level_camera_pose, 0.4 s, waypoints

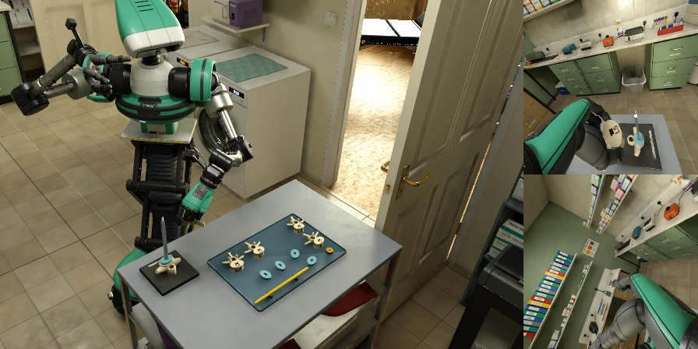R -375 489 1204, 94 -10 -32, -29 24 -92, 96, tips 15 -12 123, 21 106 124, 4 106 125, -13 107 122, -28 104 102. L -203 944 1136, -32 94 14, 38 -1 93, 29, tips 15 -16 124, 16 -75 125, 6 -44 63, -10 -42 56, -22 -42 51. Base. Camera 1190, 3 56 83, 100 -5 0
R406622551594490468471524408096t500500500i500500500m500500500r500500500l500500500 L449736534468594514538499593029t500500500i500500500m500500500r500500500l500500500 B500500500

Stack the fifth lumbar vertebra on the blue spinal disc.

L437729528477594526575500566014t502471493i503529492
